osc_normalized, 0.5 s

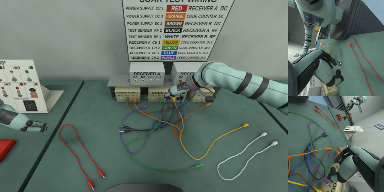R 502 -141 152, 23 -1 -97, 4 100 0, 14, tips 14 21 91, 14 58 92, 5 37 62. L 333 352 201, 32 -12 -94, 34 94 0, 8, tips 15 -25 90, 14 -55 92, 5 -36 62. Base. Head 0 39. Camera 152 0 553, 68 0 -73, 0 -100 0

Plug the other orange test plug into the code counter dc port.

[0.065, -0.676, 0.174, -0.002, -0.075, -0.260, 0.64, 0.000, 0.000, 0.000, 0.000, 0.000, 0.000, 0.000, 0.000, 0.000, 0.000, 0.000, 0.000, 0.000, 0.000, 0.000, 0.79, 0.000, 0.000, 0.000, 0.000, 0.000, 0.000, 0.000, 0.000, 0.000, 0.000, 0.000, 0.000, 0.000, 0.000]
